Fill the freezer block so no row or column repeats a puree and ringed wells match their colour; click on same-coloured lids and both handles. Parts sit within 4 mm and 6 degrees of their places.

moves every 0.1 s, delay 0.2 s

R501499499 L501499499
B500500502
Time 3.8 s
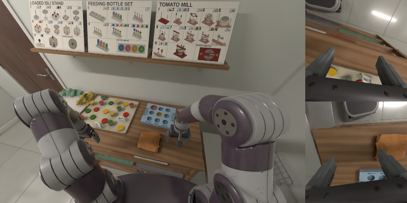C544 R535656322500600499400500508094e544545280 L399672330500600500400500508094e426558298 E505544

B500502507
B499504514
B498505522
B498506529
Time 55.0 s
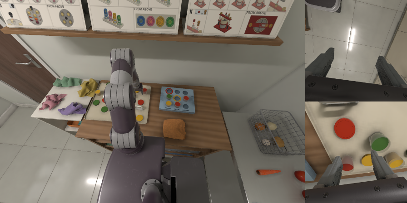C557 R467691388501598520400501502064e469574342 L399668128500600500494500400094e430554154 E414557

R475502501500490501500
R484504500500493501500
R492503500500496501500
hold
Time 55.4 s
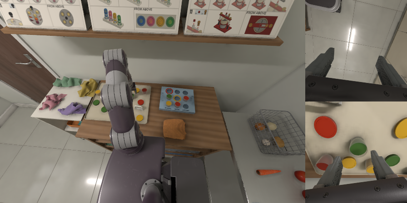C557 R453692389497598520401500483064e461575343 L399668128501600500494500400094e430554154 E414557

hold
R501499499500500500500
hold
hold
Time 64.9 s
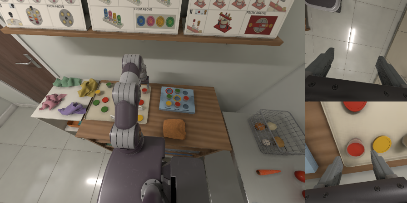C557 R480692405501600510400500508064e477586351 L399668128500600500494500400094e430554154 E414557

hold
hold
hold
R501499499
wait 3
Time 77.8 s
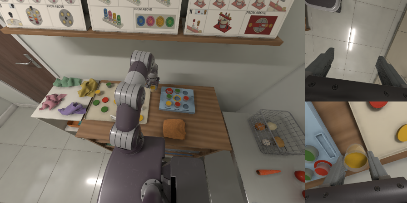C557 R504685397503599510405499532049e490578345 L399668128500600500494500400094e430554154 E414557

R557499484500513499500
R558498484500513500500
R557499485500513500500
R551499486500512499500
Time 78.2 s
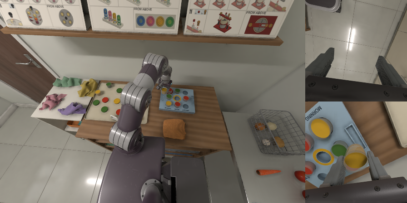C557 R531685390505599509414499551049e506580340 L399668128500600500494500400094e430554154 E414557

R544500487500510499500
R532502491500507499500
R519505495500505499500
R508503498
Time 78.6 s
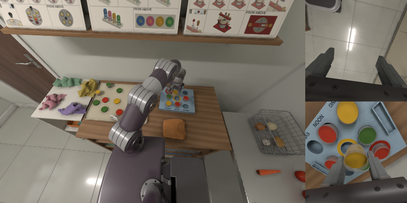C557 R549685385506600508423499563049e514584337 L398668128500600500494500400094e430554154 E414557

R502500499
R500499499
hold
hold
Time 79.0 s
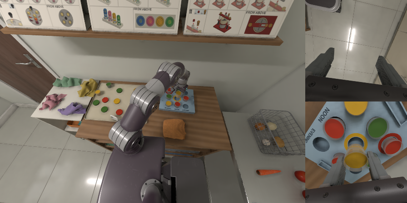C557 R554687384507599508426500567049e517587337 L398668128500600500494500400094e430554154 E414557

hold
R499499499
R498499499
hold
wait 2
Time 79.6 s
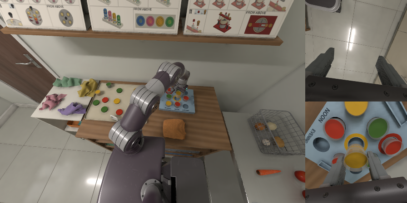C557 R554687384507599508426500567049e517586337 L398668128500600500494500400094e430554154 E414557

R500508501
R501518503
R500523502
R500522501
R499519499
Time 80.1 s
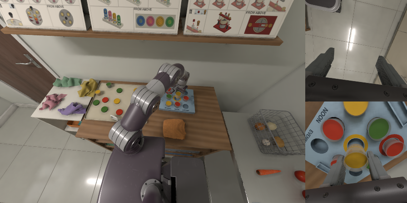C557 R554692385506600507426500567049e518592338 L398668128500600500494500400094e430554154 E414557

R499515499
R499511499
R500508499
R500503500
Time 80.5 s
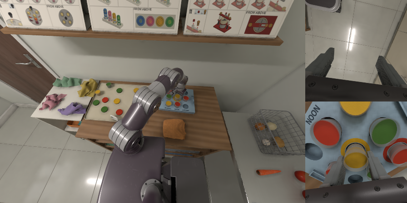C557 R554700385507600507426500567049e519598339 L398668128500600500494500400094e430554154 E414557

hold
hold
R499500499500500500510
R499500499500500500508
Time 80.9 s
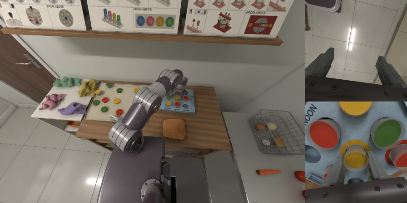C557 R555702385507599508426500567049e519599340 L398668128500600500494500400094e430554154 E414557

hold
hold
R499491499
R499477499
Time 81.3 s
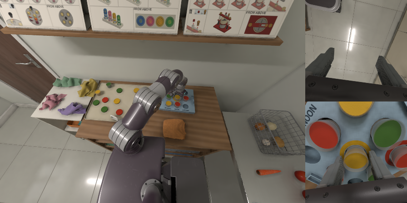C557 R554702385507599508426500567057e519599340 L398668128500600500494500400094e430554154 E414557

R488471501501497499500
R468475502501493499500
R452483503501489499507e475468504 Le500501500
R445491504501487499500e472474505
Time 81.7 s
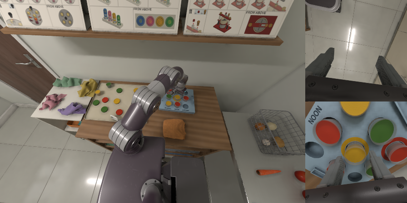C557 R551694385507599509424500564057e514588339 L398668128500600500494500400094e429554154 E414557

R443497504502487499500e471481506 Le500501500
R443500503502487499500
R444500504502487499500
R443500504502487500500
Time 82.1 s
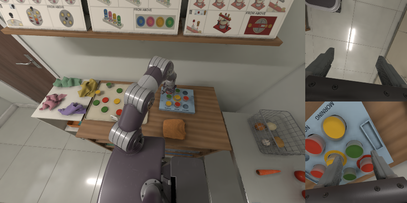C557 R532691387508599512414500552064e506581340 L399669128500600500494500400094e430555154 E414557

R443499504502487500500
R443499504503486500500
R443499504503486500500
R443500504502487500500
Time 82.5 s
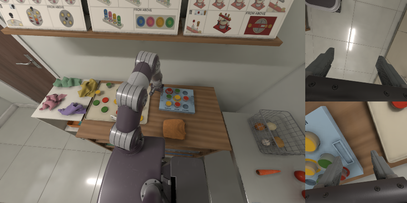C557 R508691388507598516406501535064e492577342 L399669128500600500494500400094e430555154 E414557

R443500504502487500500
R442500503503487501500
R442499504503487501500
R442499503503487501500
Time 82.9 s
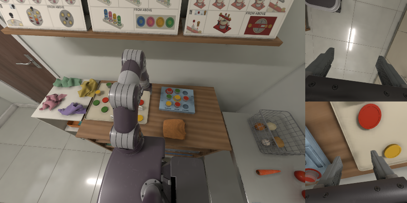C557 R482691390504598522401501513064e475575343 L399669128500600500494500400094e430555154 E414557

R442500503503486501500
R442500503503486501500
R442499503502487501500
R441499503502487501500
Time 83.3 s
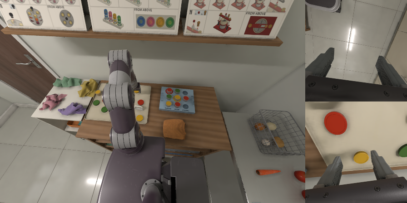C557 R461691392500597526400501496064e465575342 L399669128500600500494500400094e430555154 E414557

R441499503503486501500
R442500502503486502500
R443499502503487502500
R442499503503487502500
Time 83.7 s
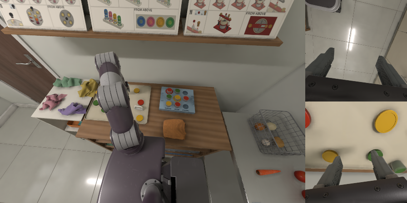C557 R437691393494596528403501477064e452578341 L399669128501600500494500400094e431555154 E414557

R442499503503486502500
R442499503502486502500
R443499502502487502500
R444499502503487502500
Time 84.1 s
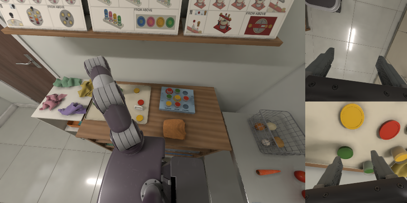C557 R413691395487595530409501459064e440582339 L399669128501600500494500400094e431555154 E414557

R447498502503487502500
R452499502502489502500
R463501501501491502500
R475504501501494502500
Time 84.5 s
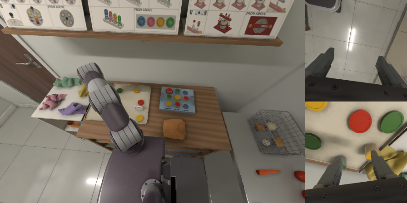C557 R387691396480593530419501441064e428591338 L399669128501600500494500400094e431555154 E414557

R487504501501497502500
hold
hold
R501499499
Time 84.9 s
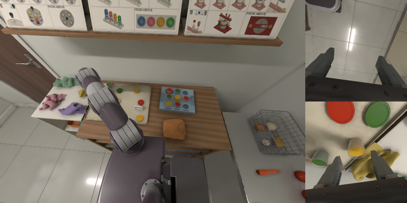C557 R378693397476593529424500435064e426596337 L399669128501600500494500400094e431555154 E414557

hold
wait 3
R502499500
hold
hold
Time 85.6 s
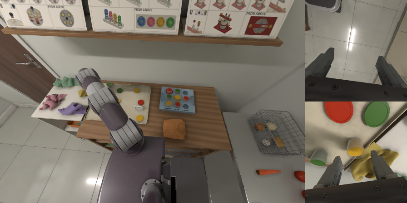C557 R377693397475593529424500435064e426596337 L399669128501600500494500400094e431555154 E414557

hold
R496509504
R492520510500499500500
R492525510
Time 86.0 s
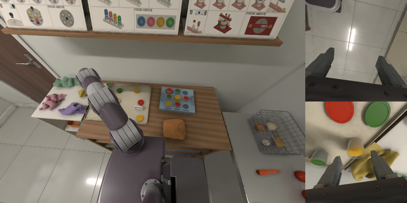C557 R377693397475592529424500435064e426596338 L399669128501600500494500400094e431555154 E414557

R494523508
R497514505
R499506502
hold
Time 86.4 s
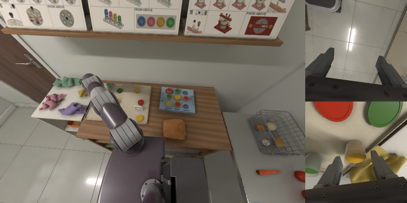C557 R374704401476593528424500435064e424611339 L399669128501600500494500400094e431555154 E414557

hold
hold
R501499499500500500478
R501498499
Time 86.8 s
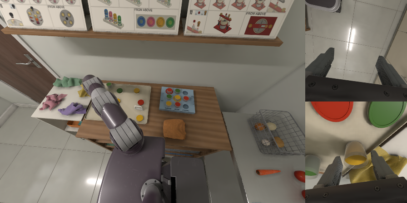C557 R374704402475593529424500435064e424612340 L399669128501600500494500400094e431555154 E414557

hold
hold
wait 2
R501483500
R503468500501501500500
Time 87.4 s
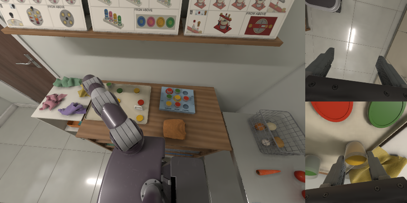C557 R374704401475593528424500435049e424612340 L399669128501600500494500400094e431555154 E414557

R514459502500503500500
R527460504500506500500
R542469507499509500500
R552482509499511499500
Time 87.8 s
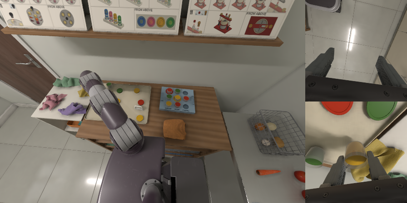C557 R378692402476592530422500437049e428597339 L399669128501600500494500400094e431555154 E414557

R558491510500511499500
R559496509500512499500
R559499508499512500500
R559499507500512500500
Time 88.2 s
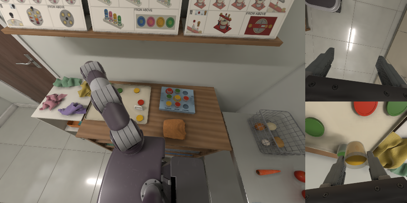C557 R398685406480592533414500449049e438586341 L399669128501600500494500400094e431555154 E414557

R560499506500512499500
R560498506500513499500
R560499505500513500500
R560499504500512500500
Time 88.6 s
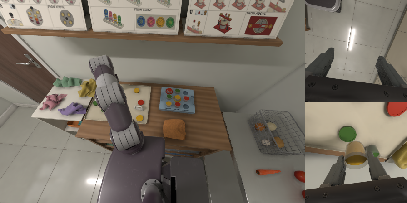C557 R419685409486592536407500463049e446582343 L399669128501600500494500400094e431555154 E414557

R560499503500512499500
R561499503500512499500
R561500501499512499500
R560499501500512500500
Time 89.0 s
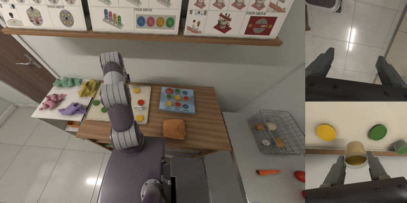C557 R447685411493592538402500482049e461578345 L399669128501600500494500400094e430555154 E414557

R560499500500512500500
R561499499500512499500
R561499498500512499500
R561499497500512499500
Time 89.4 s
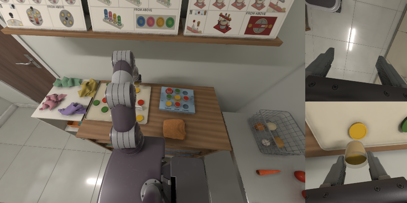C557 R468685412498592538400499497049e471578345 L399669128500600500494500400094e430555154 E414557

R560499497500512500500
R560499496500512500500
R560499494500512499500
R560498494500512499500
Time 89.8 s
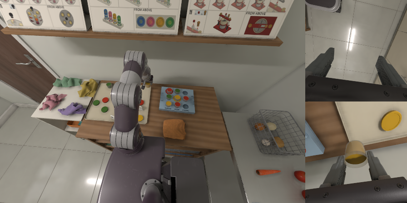C557 R496685411505593538401499516049e486579345 L399669128500600500494500400094e430555154 E414557

R559499493500512499500
R559499492500512499500
R559499491500513499500
R559499490500513500500
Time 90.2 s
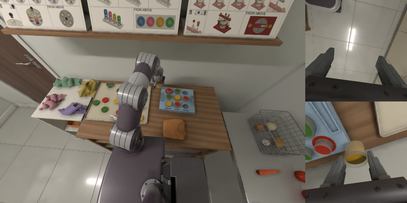C557 R520685408512593536405500533049e498581343 L399669128500600500494500400094e430555154 E414557

R559499490500512500500
R558498490500512499500
R558498489501512499500
R556499487501512499500
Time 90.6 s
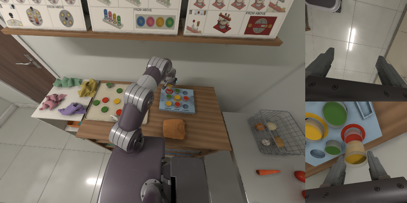C557 R545685405518593533413499549049e510586341 L398669128500600500494500400094e430555154 E414557

R551500487500511499500
R544500489500510499500
R531503492500507499500
R519505495500505499500
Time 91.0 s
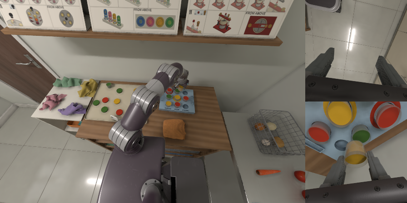C557 R565685401522593530421499561049e517591339 L398669128500600500494500400094e430555154 E414557

R509503497
hold
hold
hold
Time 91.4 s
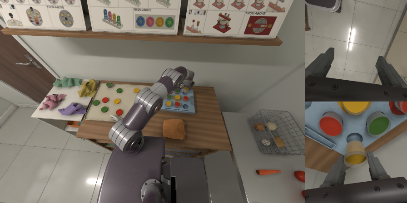C557 R574687399525592528425500567049e521596338 L398669128500600500494500400094e430555154 E414557

hold
hold
R498498500
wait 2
R499499499
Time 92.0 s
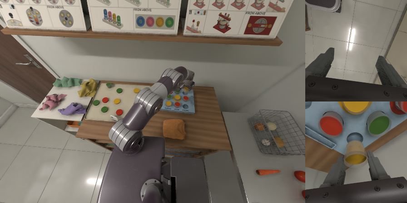C557 R574687399526592528426500567049e521596338 L398669128500600500494500400094e430555154 E414557

hold
R500500499
R502507502
R504515505
R503520504
R501521502
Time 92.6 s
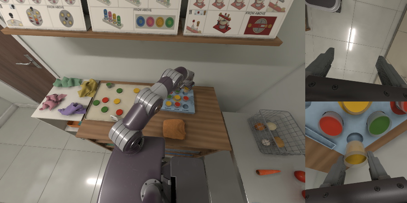C557 R575688399525593528425500567049e522598338 L398669128500600500494500400094e430555154 E414557

R500519500
R499516499
R499511499
R499507499
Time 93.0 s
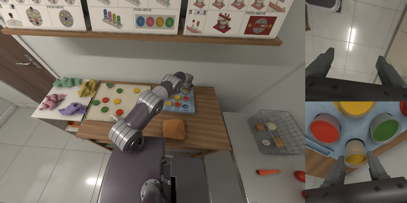C557 R575697400525593528426500567049e523607339 L398669128500600500494500400094e430555154 E414557

R499503500
hold
R499499499
hold
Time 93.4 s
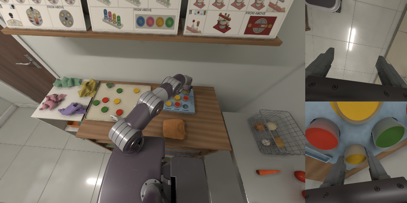C557 R575701401526592528426500567049e523611340 L398669128500600500494500400094e430555154 E414557

R499499499500500500510
R499499499500500500508
hold
hold
R499496500
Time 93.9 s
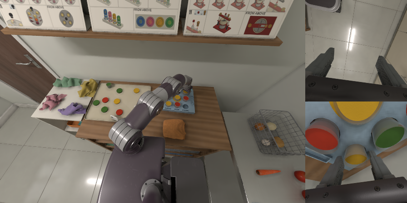C557 R575701400525592528425500567057e523611339 L398669128500600500494500400094e430555154 E414557

R499484500
R495473501500499500500
R477474506500496500500
R457482511500492500507
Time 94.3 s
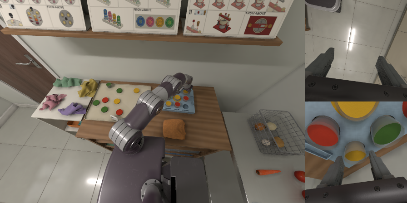C557 R575696401525592529425500566057e522605339 L398669128500600500494500400094e430555154 E414557

R447490514500490499500
R444496515501489499500
R443499514501489500500
R443499513500489501500
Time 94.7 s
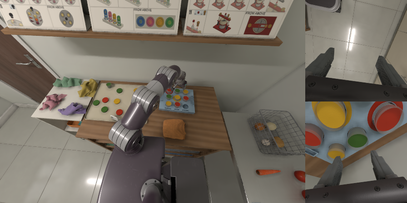C557 R555691406523592533417501556064e513594342 L399669128500600500494500400094e430555154 E414557

R443499512500489500500
R443500512501489500500
R442499512501489500500
R442499510500489501500
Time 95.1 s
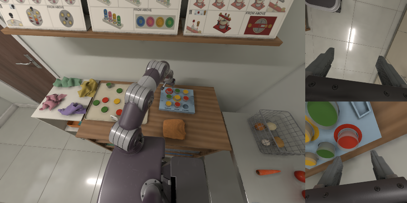C557 R534691411518592536410501544064e504590345 L398669128500600500494500400094e430555154 E414557

R443500509500489501500
R443500509501489500500
R442499508501489500500
R442498507501489501500
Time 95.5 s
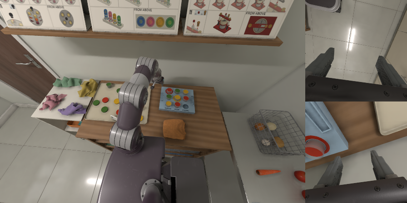C557 R511691415512591539404501529064e493587347 L399669128500600500494500400094e430555154 E414557

R442499506501489501500
R442500506501489500500
R442499505501489500500
R441499504501489501500
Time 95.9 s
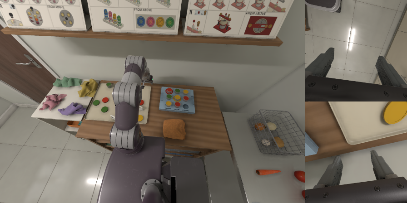C557 R484691419506591542401501512064e477586349 L399669128500600500494500400094e430555154 E414557

R442499503501490501500
R442499502501490501500
R442499501501489501500
R442499500500489500500
